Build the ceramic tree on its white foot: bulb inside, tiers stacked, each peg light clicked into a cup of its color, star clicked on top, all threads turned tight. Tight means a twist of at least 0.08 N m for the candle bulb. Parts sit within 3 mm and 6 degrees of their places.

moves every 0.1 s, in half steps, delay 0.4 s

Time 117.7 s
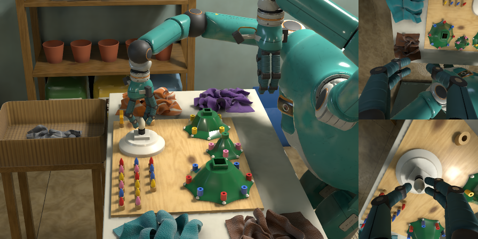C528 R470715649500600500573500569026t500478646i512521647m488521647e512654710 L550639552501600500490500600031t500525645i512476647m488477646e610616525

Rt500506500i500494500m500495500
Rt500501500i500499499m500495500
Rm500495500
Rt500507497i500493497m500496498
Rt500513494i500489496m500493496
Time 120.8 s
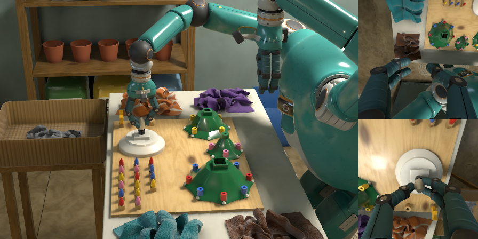C528 R471715649500600500400500501013t500485645i512516647m488514646e514645709 L551639552501600500490500600031t500525645i512476647m488477646e610616525

R499502502500612500500
R499502502500612500500
R499502502501608498500e504486488
R499502502501590498500
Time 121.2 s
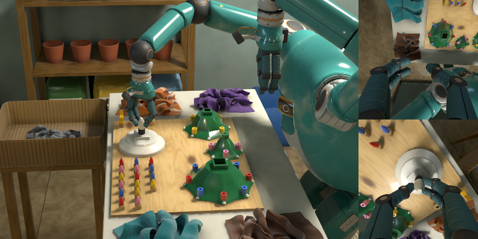C528 R471715649500600499432500573013t500485645i512515647m488514646e515641707 L550639552501600500490500600031t500525645i512476647m488477646e610617525

R499502502500568500500
R500502503500538500500
R500502503500514500500
hold
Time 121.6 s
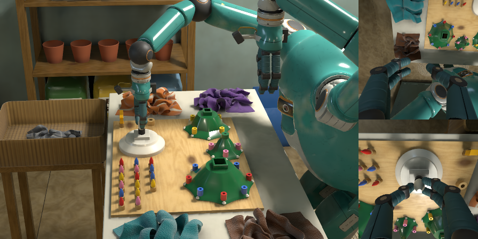C528 R470715648500600500511500599013t500484645i512515647m488513646e516638704 L550639552501600500490500600031t500525645i512476647m488477646e610616525

hold
R500500503t500512495i500490496m500492497
Rt500504499i500496499m500497499
R500498503t500499500i500501500m500501500
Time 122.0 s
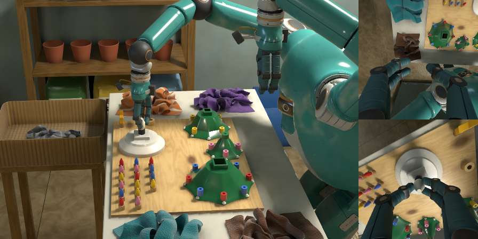C528 R470715648500600499528501596013t500484645i512515647m488513646e516638704 L550639552501600500490500600031t500525645i512476647m488477646e610616525

R500498503500496500500t500498500i500502500m500502500
R500500503500476500500t500498499i500504500m500504500
R502500501500450500500t500497499i500505500m500505500
R502500501500422500500t500497499i500505500m500505500e496508502
R501500498500402500500t500497500i500503500m500504500
R502500501500394500500t500499500
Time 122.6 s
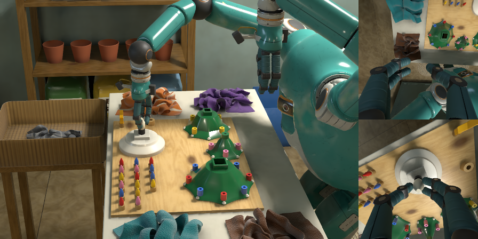C528 R470715649500600500516500599019t500480646i512517647m488516646e516638705 L550639552501600500490500600031t500525645i512476647m488477646e610616525

R502500501500394500500e495512506
R500500503500394500500
R500498500500392500500
R499502502500392500500e498510506
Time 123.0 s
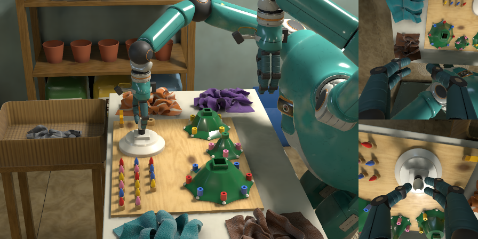C528 R471715649500600500456500590026t500478645i512521647m488520646e515641707 L550639552501600500490500600031t500525645i512476647m488477646e610617525

R499500502500392500500
R502500501500392500500
R500500500500392500500
R497500500500392500500e498512503
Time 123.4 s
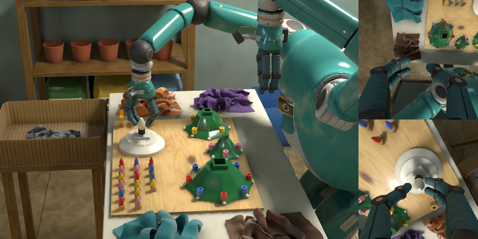C528 R471715649500600500405500533026t500478645i512521647m488521646e514643708 L550639552501600500490500600031t500525645i512476647m488477646e610616525

R497500500500394500500
R499500502502394501500
R499500502502396501500e499508504
R497500500500412500500
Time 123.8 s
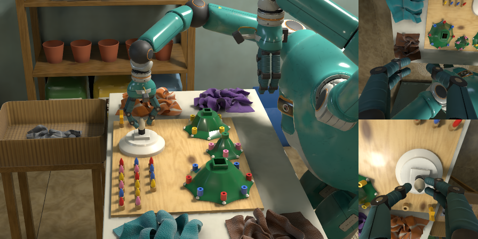C528 R471715650500600500411500455026t500478645i512521647m488521646e514646709 L550639552501600500490500600031t500525645i512476647m488477646e610617525

R498498499500434500500
R500502500501462498500
hold
R500500500500498500500
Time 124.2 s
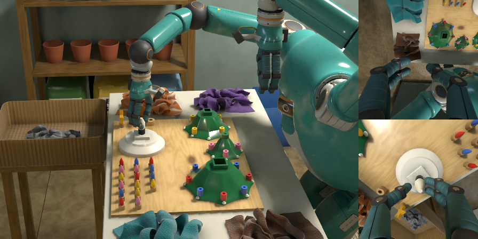C528 R470715650500600500463500407026t500478645i512521647m488521646e513648710 L551639552500600500490500600031t500525645i512476647m488477646e610616525

hold
Rt500504500i500495499m500497500
R500502500i500494499m500496500
Rt500504500
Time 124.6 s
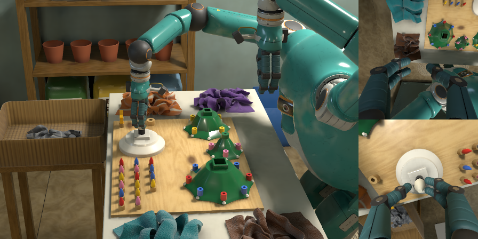C528 R470715650500600500480500402026t500478645i512521647m488521646e513649710 L550639552501600500490500600031t500525645i512476647m488477646e610616525

Rt500504500i500500501m500496500
R500502500t500504500i500501500m500496500
Rt500504500m500496500
Rt500502499i500496499m500498499
Rt500509496i500490497m500493497
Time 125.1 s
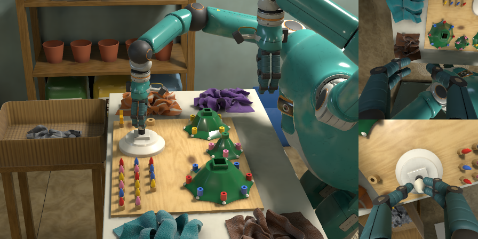C528 R470715650500600500480500402018t500482645i512518647m488517646e513649710 L550639552501600500490500600031t500525645i512476647m488477646e610616525

R500500500500504500500t500516492i500485495m500487494
R500500500500524500500t500519491i500485494m500485494e500494500
R502500501500546500500t500513495i500489497m500490497
R502500501500572500500t500512495e501490498
R503500500500592500500
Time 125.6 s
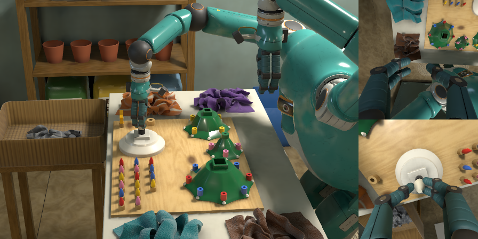C528 R470715650500600500479500402014t500485645i512516646m488515646e513649710 L550639552501600500490500600031t500525645i512476647m488477646e610616525

R503500500500600500500i500489496e504488495
R503500500500600500500
R500502500500600500500e504486495
R500504500500602500500t500513495i500489496m500489496
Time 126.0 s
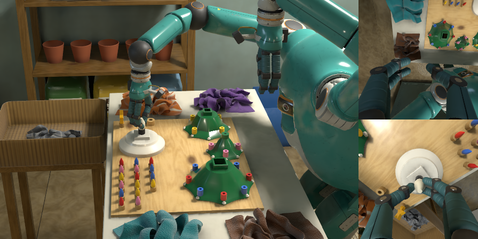C528 R470715650500600500435500424013t500485645i512516647m488515646e513648710 L551639552501600500490500600031t500525645i512476647m488477646e610616525

R500504500500602500500m500490496
R500506500500598500500t500515493i500487495m500489495
R500506500500584500500t500517492i500486494m500487495e504488495
R500508500500562500500t500518491i500486494
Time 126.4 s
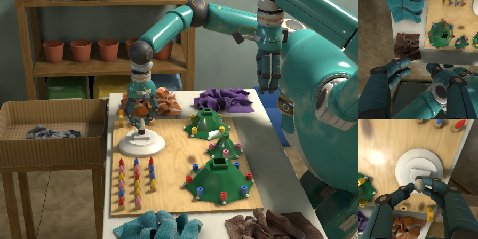C528 R471716649500600500400500497013t500485645i512516646m488514646e514645709 L551639552501600500490500600031t500525645i512476647m488477646e610616525

R499506502500534500500
R500506503t500518492
hold
hold
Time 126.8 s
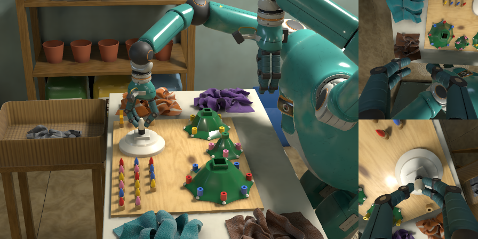C528 R471716649500600500411500546012t500485644i512515646m488514645e514643708 L551639552501600500490500600031t500525645i512476647m488477646e610616525

R499506502501518498500
R499506502501534498500
R499506502500540500500
R499506502500540500500
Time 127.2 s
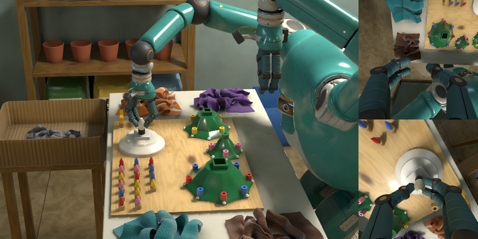C528 R471716649500600499415500552012t500486644i512516646m488514646e514643708 L551639552501600500490500600031t500525645i512476647m488477646e610616525

R500506503500540500500
R500506503501540498500e502494497
R502506504501542498500i500488496m500485494
R502506504501542498500
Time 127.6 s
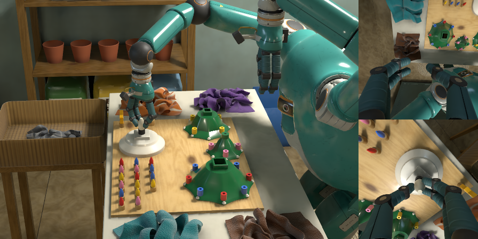C528 R471716649500600500433500574012t500485644i512514645m488515646e514642707 L550639552501600500490500600031t500525645i512476647m488477646e610616525

R504506505501542498500i500491497
R505506506501538498500
R505506506500524500500
hold
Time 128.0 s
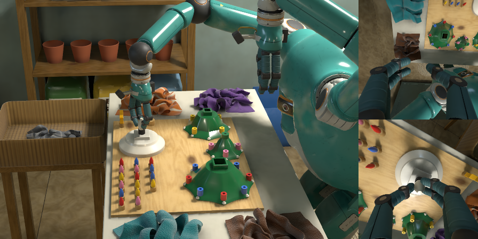C528 R470716648500600500454500589012t500485644i512512645m488516646e515641706 L550639552501600500490500600031t500525645i512476647m488477646e610616525

R506504505501504498500i500494497m500483493
hold
hold
R506502505t500514494i500496498m500486495
